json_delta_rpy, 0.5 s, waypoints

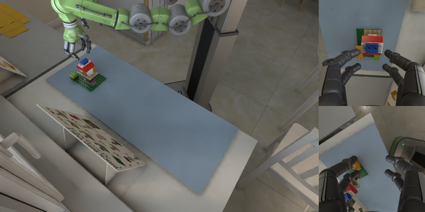R 596 -124 248, 0 0 -100, -98 -21 0, 59, tips 18 -38 146, 18 38 146, -18 38 146, -18 -38 146. L 683 90 227, 1 0 -100, 76 65 0, 52, tips 18 34 147, 18 -33 147, -18 -33 147, -18 33 147. Base. Camera 557 963 919, -20 -55 -81, -96 27 6

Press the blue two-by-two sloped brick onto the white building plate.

{"right": {"position": {"x": -0.1, "y": 0.1, "z": 0.0}, "thumb": {"thumb_x": 0.0, "thumb_y": 0.4, "thumb_z": 0.1}, "index": {"index_x": 0.0, "index_y": 0.2, "index_z": 0.1}, "middle": {"middle_x": 0.0, "middle_y": 0.3, "middle_z": 0.0}, "ring": {"ring_x": 0.0, "ring_y": -0.3, "ring_z": 0.0}}, "left": {"position": {"x": -15.9, "y": 20.1, "z": 34.3}, "rotation": {"roll": 0.0, "pitch": 0.2, "yaw": 0.0}, "grip": 0.71, "thumb": {"thumb_x": 0.0, "thumb_y": 18.7, "thumb_z": -0.1}, "index": {"index_x": 0.0, "index_y": -19.2, "index_z": 0.1}, "middle": {"middle_x": 0.0, "middle_y": -20.1, "middle_z": 0.0}, "ring": {"ring_x": 0.0, "ring_y": 19.5, "ring_z": 0.0}}, "base": {"forward": 0.1, "left": -0.1, "turn_left": 0.0}}
